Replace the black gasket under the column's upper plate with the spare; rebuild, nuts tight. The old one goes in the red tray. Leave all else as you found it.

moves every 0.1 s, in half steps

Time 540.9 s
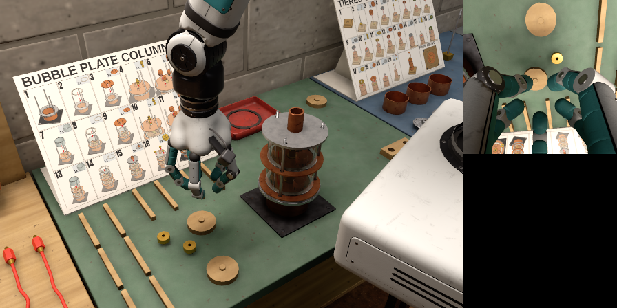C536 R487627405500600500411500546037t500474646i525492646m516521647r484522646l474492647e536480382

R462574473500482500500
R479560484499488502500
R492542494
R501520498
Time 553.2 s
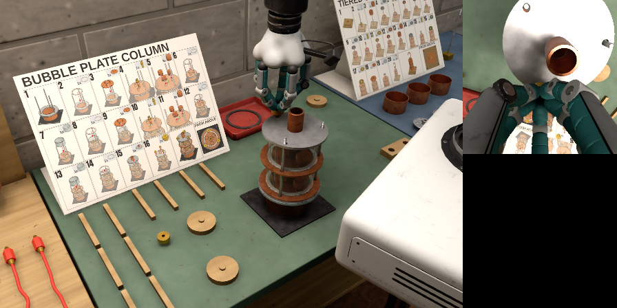C536 R523610446500600500400500506010t500487647i512495647m507511646r493510647l488496647e562472391

R501510498498606499500
R501510498498606499500
R501510498500606500500i500503500
R501510498500606500500
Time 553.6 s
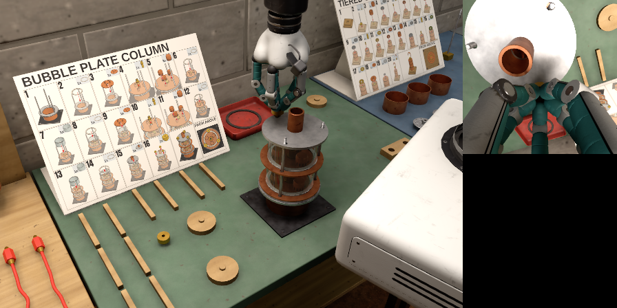C536 R523610447500600500427500568010t500487647i512495646m507510646r493510646l488496647e562472391

R501510498498606499500
R501510498498606499500
R501510498500606500500i500502500
R501510498500606500500
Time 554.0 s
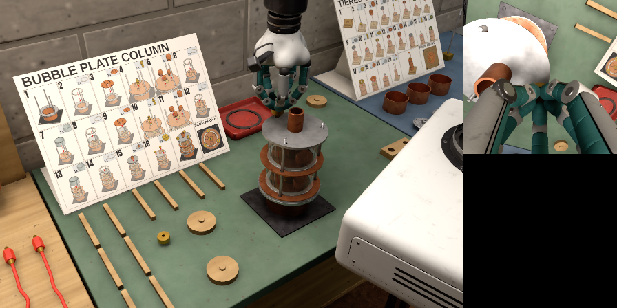C536 R523610446500600500507500600010t500487646i512496646m507510646r493510647l488496647e562472391

R501510498500606500500
R501510498500606500500m500500501r499499500
R501510498499606502500
R501510498499606502500
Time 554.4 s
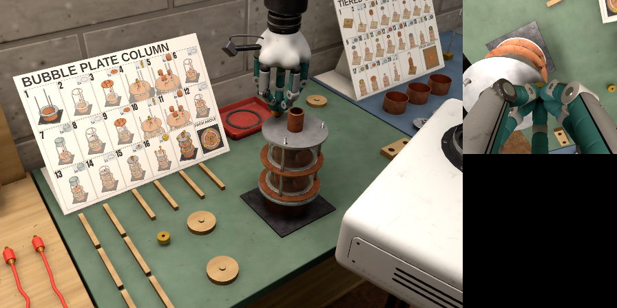C536 R523610446500600500569500572010t500487646i512497646m507510647r492511647l488496647e562472391

R501510498498608499500i501500500
R501510498498608499500m501500500
R501510498500606500500
R501510498500606500500r500500501
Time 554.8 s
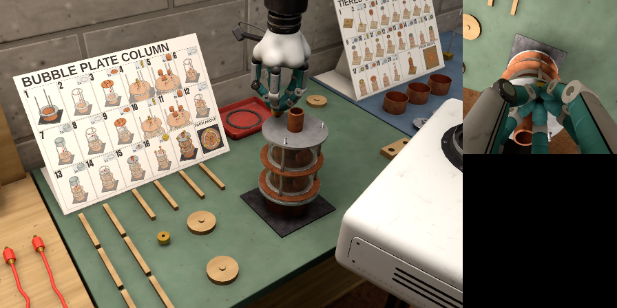C536 R523610446500600500600500491010t500487646i512496646m508510646r493510646l488496646e562472391

R501510498500606500500r499500500l500499500
R500510500500606500500r499500500
R500510500500578500500i500500501
R501510498500536500500m500501501
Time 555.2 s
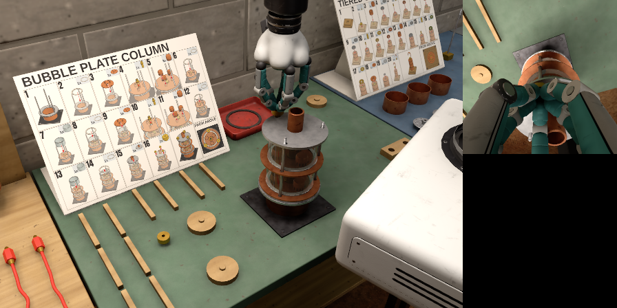C536 R523610446500600500575500433010t500487646i512496646m508510646r493511646l488496646e562472391

Rl500499501
Ri500499501
R501510498r499500501
R501504498r500500501
R503496499
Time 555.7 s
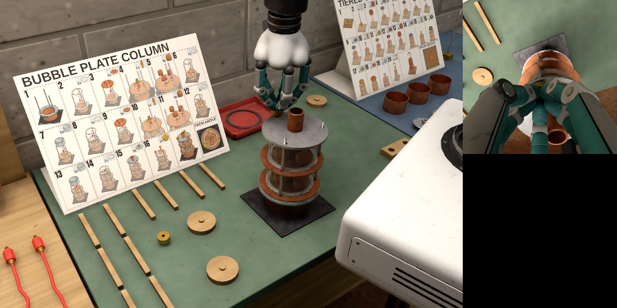C536 R523610446500600500574500432010t500487646i512496647m508510647r492510647l488496647e562472391

R503494499500474500500
R502494501500430500500
R501496498499404502500i500500499m500500499r500500499
R501498498499396502500
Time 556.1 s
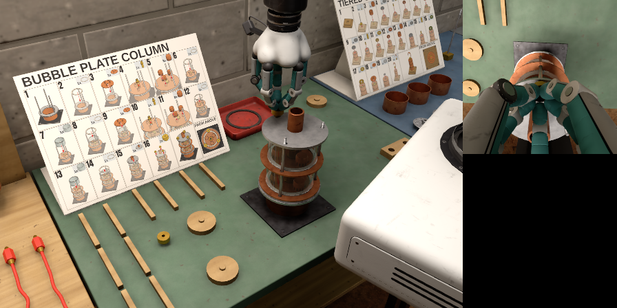C536 R522609446500600500595500470011t500487647i512496647m508511647r492511647l488496647e562471390

R503500499500396500500
R503500499500396500500l500500499
R503498499499396502500
R503498499499396502500
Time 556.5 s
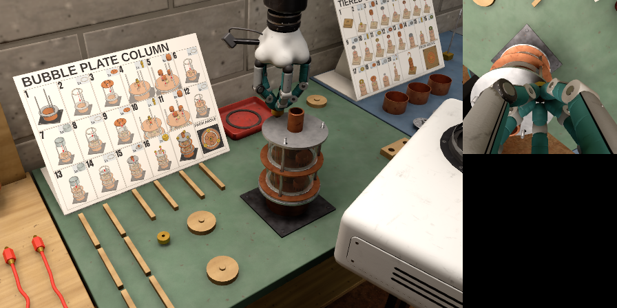C536 R522609446500600499588500547011t500487647i512496646m508511646r492511646l488496646e562471390

R503500499500394500500
R503500499500394500500
R502498501499396502500
R502498501499396502500
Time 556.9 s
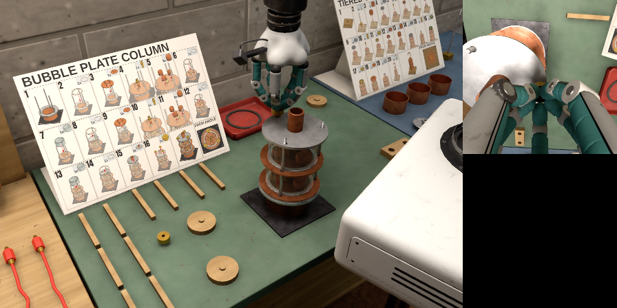C536 R522609446500600499519501598011t500487647i512496646m508511646r492511646l488496646e562472390

R503498499500396500500
R503500499500396500500
R503500499499396502500
R503498499499396502500
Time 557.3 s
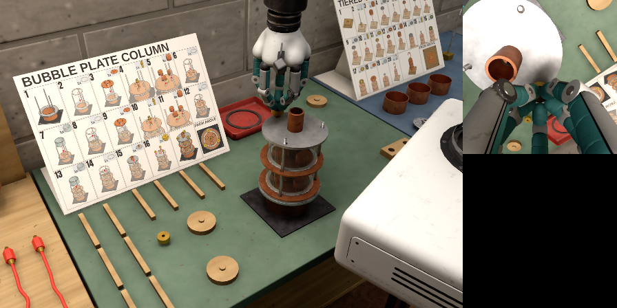C536 R523609446500600499443501582011t500487647i512496646m508511646r492511646l488496646e562472390

R503498499500394500500
R503498499502394501500
R503498499499396502500
R503498499499396502500
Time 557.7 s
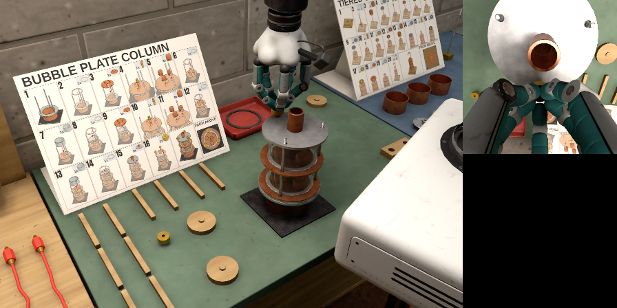C536 R523609446500600499404500527011t500487647i512496646m508511646r492511646l488496646e562471390

R503500499500396500500
R503500499502396501500
R501498498500396500500
R503498499500396500500
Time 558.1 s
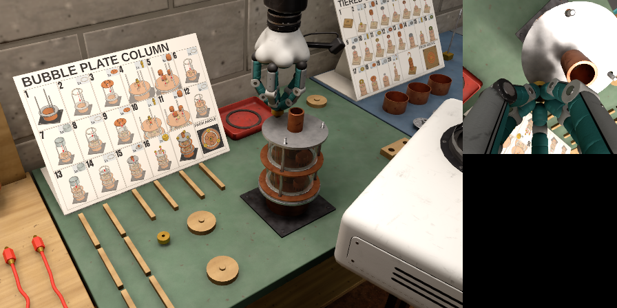C536 R523609446500600499418500442011t500487647i512496646m508511646r492511646l488496646e562471390

R502500501499394502500
R503500499499394502500
R503498499502396501500
R503498499502396501500
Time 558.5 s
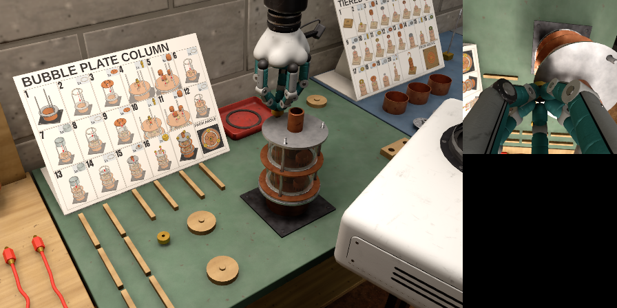C536 R523609446500600500484500401011t500487647i512496646m508511646r492511646l488496646e562472390

R503498499500396500500
R503500499499408502500
R501508498499448502500
R503514499500498500500
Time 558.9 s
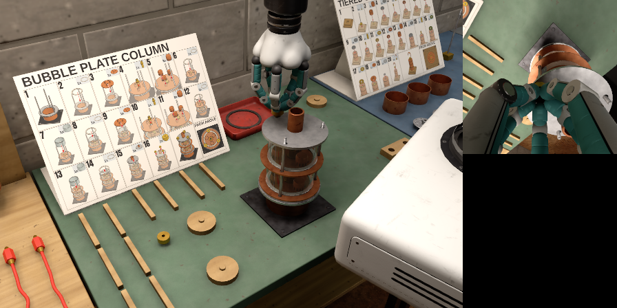C536 R523610446500600499535499406011t500487646i512496646m508511646r492511646l488496646e562472391

R503510499500550500500
R503510499500588500500i500500501
R503510499500604500500m499500501l500500501
R503510499500608500500
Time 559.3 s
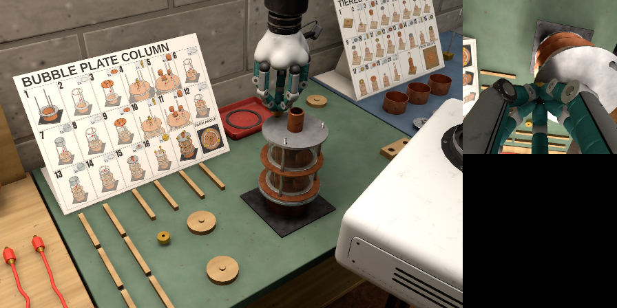C536 R523610446499600500473500404011t500487646i512496646m508510646r492511647l487497646e562472391

R503510499498608499500l501499501
R503510499498608499500
R503510499499608497500i501501501
R503510499499606497500
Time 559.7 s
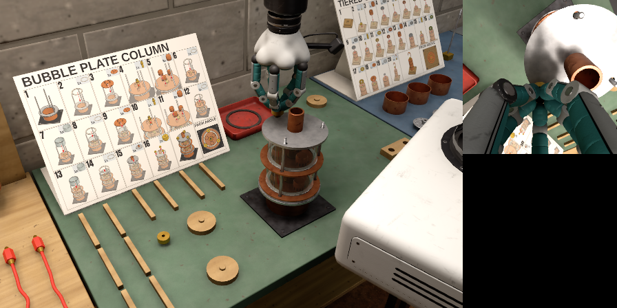C536 R523610447500600500412500452011t500487646i512496647m508510647r492511647l488497647e562472391

R503510499500606500500
R503510499500608500500
R501510498500608500500
R501510498498606499500i502501501
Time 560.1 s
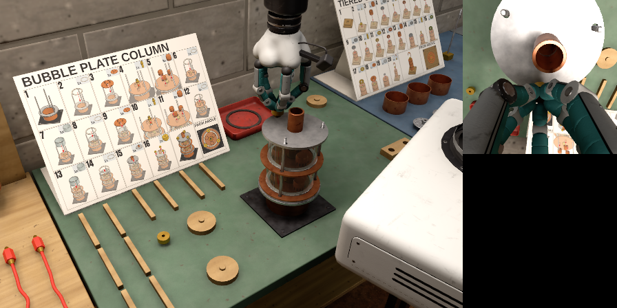C536 R523610447500600500404500529010t500487647i512496647m508510647r492511647l488496647e562472391

R501510498498606499500
R501510498500608500500l501499501
R502510496500608500500
R501510498500608500500
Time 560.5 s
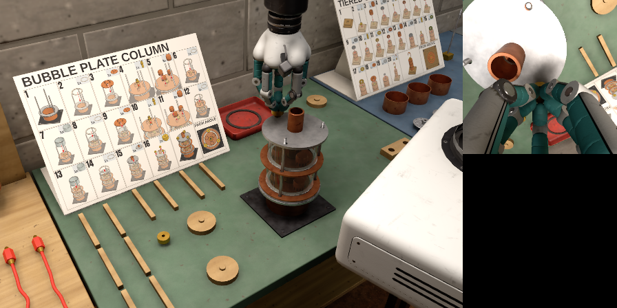C536 R523610447500600500453500588011t500487646i512496647m508510647r492511647l488497647e562472391

R501512498498608499500l500498500
R501512498500606500500
R501512498500606500500
R501510498499608502500
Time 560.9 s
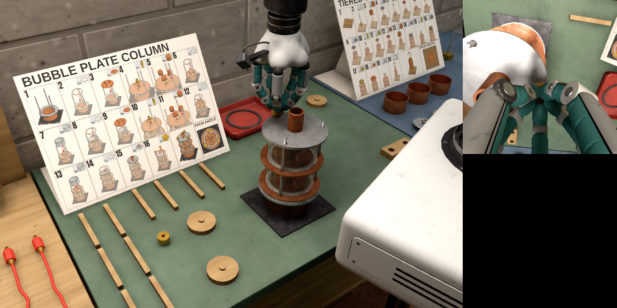C536 R523610446500600500530500595010t500487646i511496647m507510647r492511647l487496647e561472391

R501510498499608502500
R501510498500608500500i503501500
R501510498498606499500
R501510498498606499500i503501501
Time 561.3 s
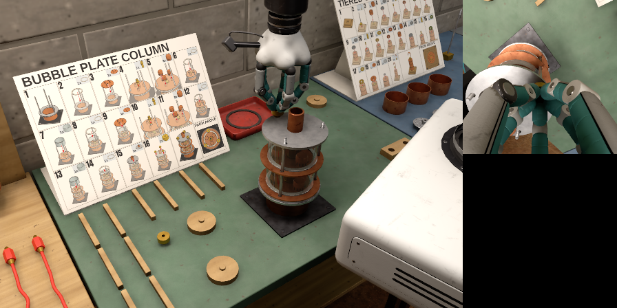C536 R523610446500600499589500546010t500487646i513496646m507510646r492511647l487496647e562472391

R501510498500608500500i500500501
R501510498500608500500i499500500
R501510498500608500500l501498500
R501510498498606499500m500501501
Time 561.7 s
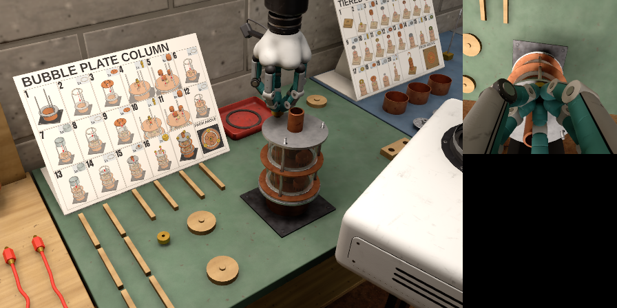C536 R523610446500600500595500468010t500487646i513496646m507510646r492511647l488496647e562472391

R501510498498604499500r501499500
R501510498500572500500
R501510498500530500500i500499501
Rl501497501
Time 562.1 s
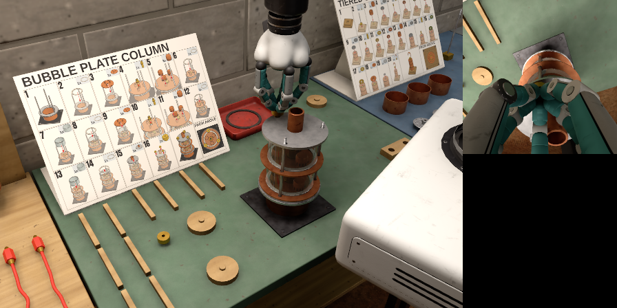C536 R523610446500600500574500433010t500487646i513496646m507510647r492511647l488496647e562472391

Rm500502501
Ri499499500
R500504500
R500496500500498500500i499499500
R502494501500466500500l500498500
R503494499500424500500l500500499
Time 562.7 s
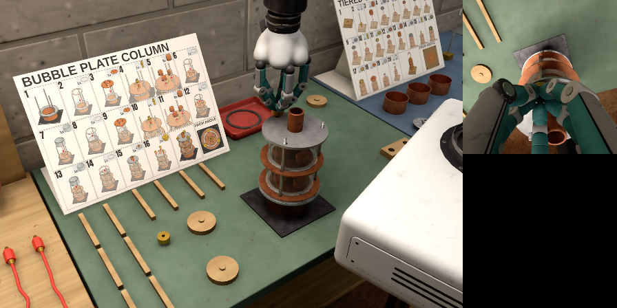C536 R522610446500600500581500441011t500487647i512496647m508511647r492511647l488495647e562472391

R503496499499402502500m500499499l500501499
R503498499499396502500i500501500
R503500499500396500500l500501500
R503500499500396500500
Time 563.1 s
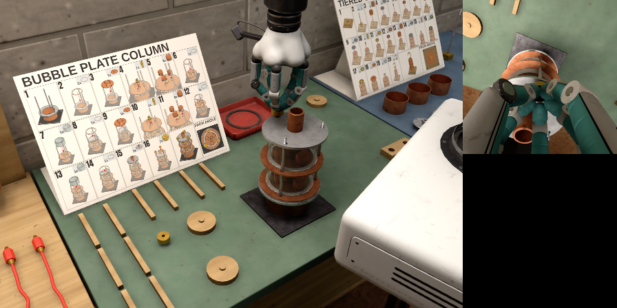C536 R523609446500600499599500513010t500487647i512496647m508511647r492511647l488496647e562472390

R503498499499396502500
R503498499499396502500
R503500499499396502500
R503500499500394500500
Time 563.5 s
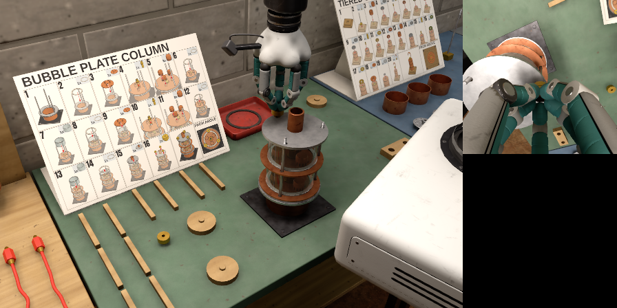C536 R523609446500600499568500573010t500487647i512496647m508511647r492511647l488496647e562472391

R502498501502394501500
R501498498499396502500
R503498499499396502500
R503500499500396500500
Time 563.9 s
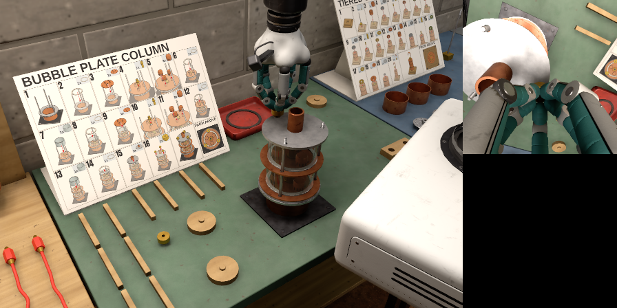C536 R522609446500600499485501599010t500487647i512496647m508511647r492511647l488496647e562472390

R503500499500396500500
R503498499499396502500
R503498499499394502500
R503498499500394500500
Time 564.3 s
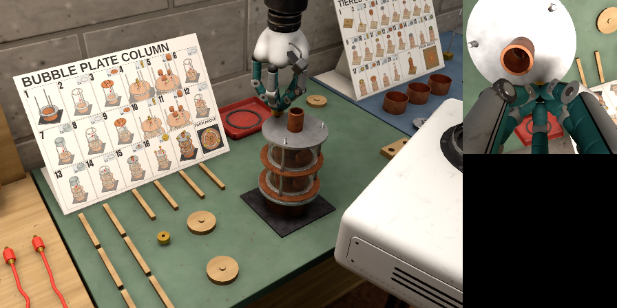C536 R523609446500600499419500559010t500487647i512496647m508511647r492511647l488496647e562472390

R503500499500396500500
R503500499499396502500
R503498499501396503500
R502498501502396501500
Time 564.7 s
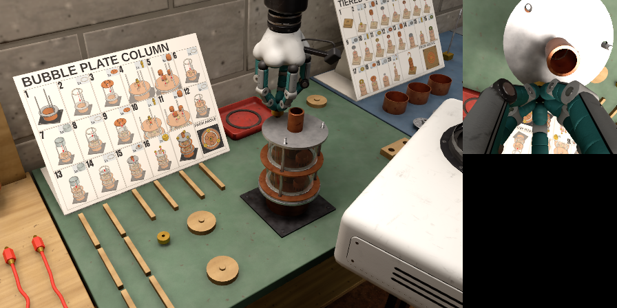C536 R523610446500600499400500493010t500487647i512496647m508511647r492511647l488496647e562472390

R503498499500396500500
R501498498500396500500
R503498499500394500500
R503500499499394502500
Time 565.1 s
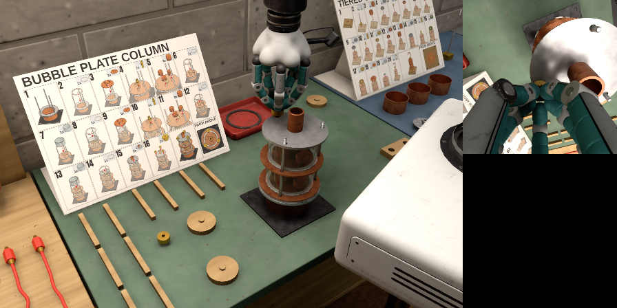C536 R523609446501600499443500418010t500487647i512496647m508511647r492511647l488496647e562472390

R503500499499396502500
R503498499502396501500
R503498499502396501500
R503502499499416502500
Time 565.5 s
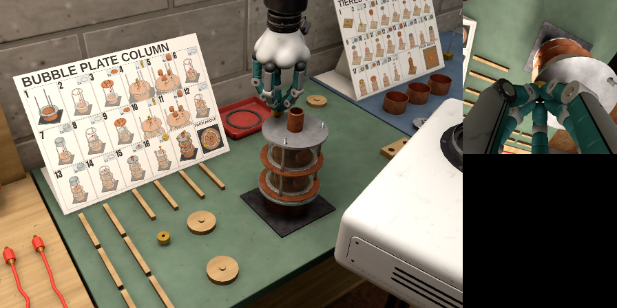C536 R523610446500600500518500402010t500487647i512496647m508511647r492511647l488496647e562472390

R503510499499456502500
R502514501500508500500
R501510498500560500500i500499500
R501510498500594500500
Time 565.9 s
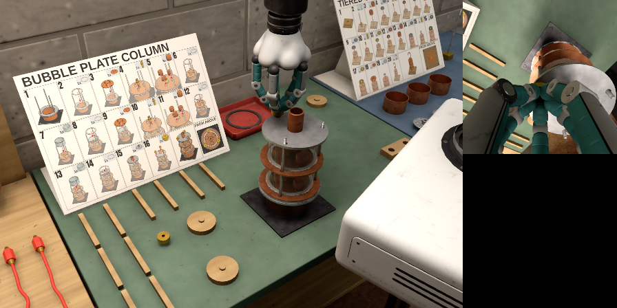C536 R523610446500600500517500402010t500487646i512496647m508510646r493511647l488497647e561472391

R503510499500606500500l500499500
R503510499498608499500r499499500
R503510499498608499500
R503510499499608497500
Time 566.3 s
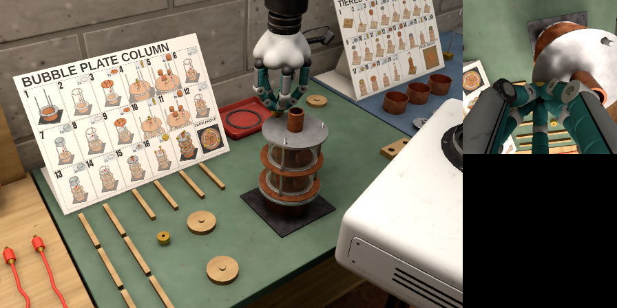C536 R523610446499600499442499418010t500487646i512496646m508510646r493510646l488496646e562472391

R503510499499606497500
R503510499500606500500
R503510499500608500500
R503510499498608499500r498500500
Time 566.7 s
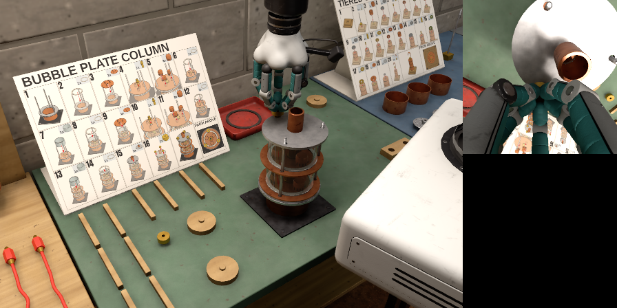C536 R522610446500600500401500484010t500487647i512496646m508510646r493510646l488496646e561472391

R503510499498608499500i500501501
R503510499498608499500m499501501r498500501l500499501
R503510499500606500500r499500501
R503510499501606498500r500500501
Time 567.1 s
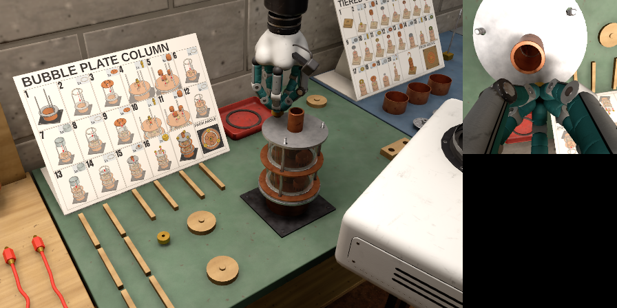C536 R523610446500600499414500551010t500487647i512496647m508510646r492510646l488496646e562472391

R503510499499608497500
R503512499498608499500
R503512499500608500500i501501500
R502512496500608500500r500501500
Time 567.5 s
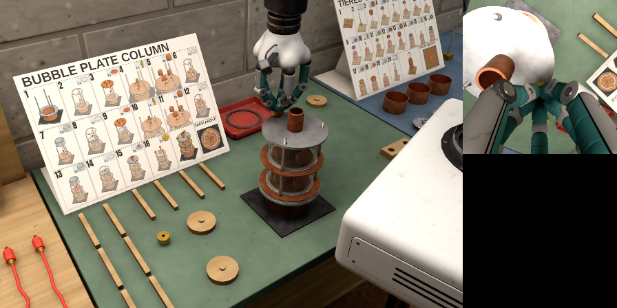C536 R523610447500600500476500597009t500487647i512496647m507510647r492510647l488496647e561472391

R501512498500606500500
R501512498498606499500m500502500
R501510498498608499500
R501510498500608500500
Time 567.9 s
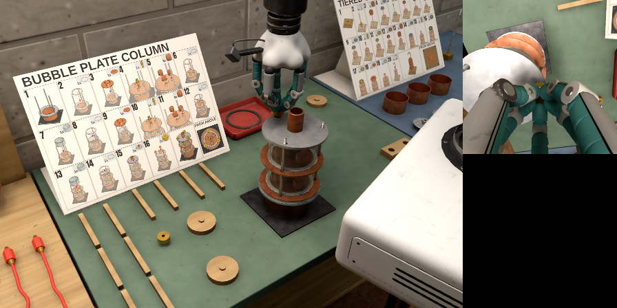C536 R523610446500600499560500580010t500487646i512496646m508510646r492511647l488497647e561472391

R501510498500608500500
R503510499500608500500r500499500
R503510499500606500500
R501510498500606500500i501500501
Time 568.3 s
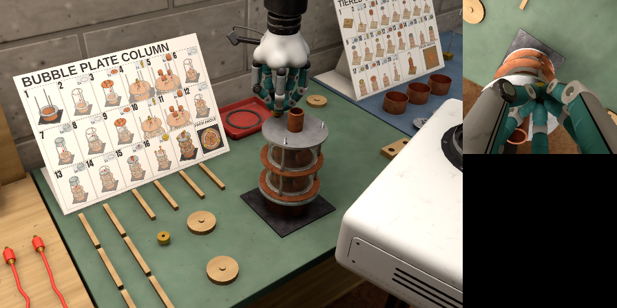C536 R523610446500600500599500513010t500487646i512496646m508511646r492511647l488497647e561472391

R501510498500608500500l500497501
R503510499500608500500
R503510499500600500500
R501510498500564500500m500500501
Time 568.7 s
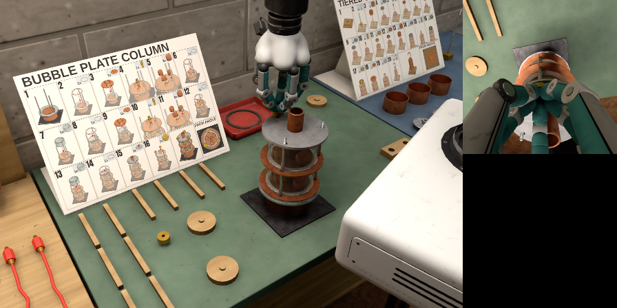C536 R523610446499600500580500440010t500487646i512496647m508511646r493511647l488497647e562472391

Ri501499500
hold
R502510501498502499500
R502510501l499497500
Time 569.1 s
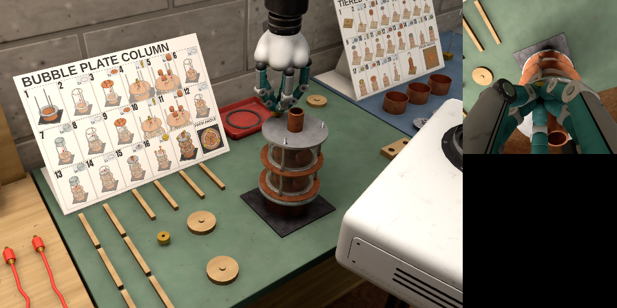C536 R523610446500600499574500433010t500487646i513496646m508510647r493510647l488496647e561472391

Ri499500500
hold
R500502500m500501501
R500494500500494500500r500501500
R500494500502458501500l500501500
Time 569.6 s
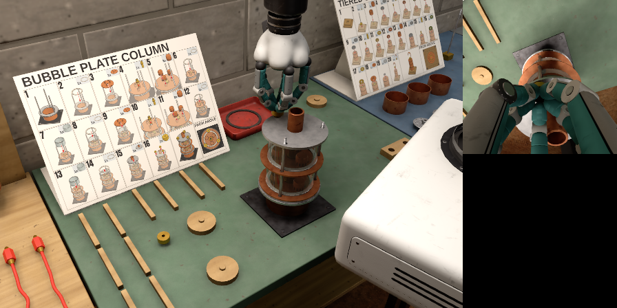C536 R523610446500600499575499434010t500487647i512496647m508511647r492510647l487494646e562472391

R503494499502418501500
R503498499499400502500m500500499
R503498499499396502500
R503500499500394500500
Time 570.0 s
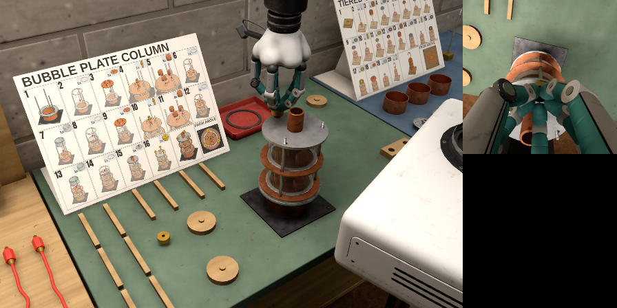C536 R523610446500600499600500497011t500487647i512496647m508511647r492511647l487496646e562472391

R503498499500394500500
R503498499499396502500
R503498499499396502500
R503500499500396500500
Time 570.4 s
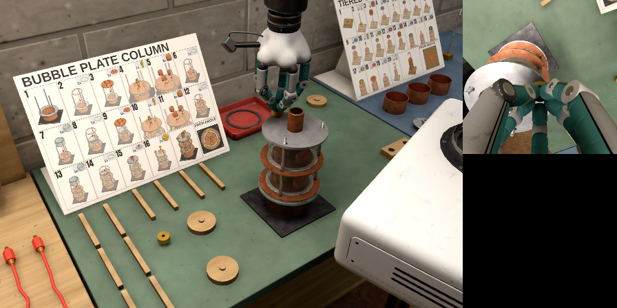C536 R523610446500600499578500562011t500487647i512496647m508511646r492511647l487496646e562472391

R503500499500396500500
R502500501499396502500
R503498499499396502500
R503498499500396500500
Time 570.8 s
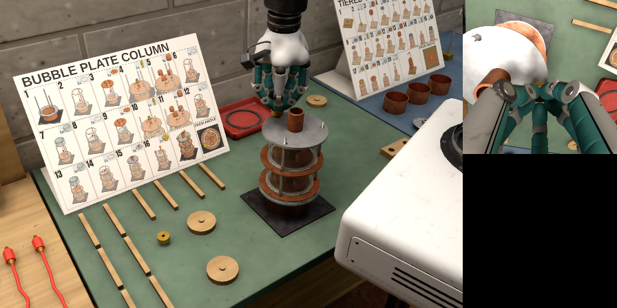C536 R523610446500600499501501600011t500487647i512496647m508511646r492511647l487496646e562472391

R501498498500394500500
R501500498499394502500
R503500499499396502500
R504498500500396500500
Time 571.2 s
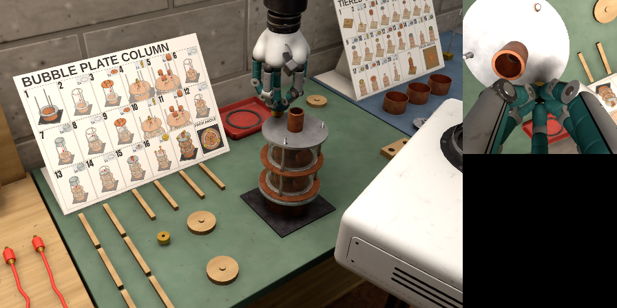C536 R523610446500600499429501571011t500487647i512496647m508511647r492511647l487496646e562472391

R503498499502396501500
R500498500501396503500
R503498499499396502500
R503500499500394500500
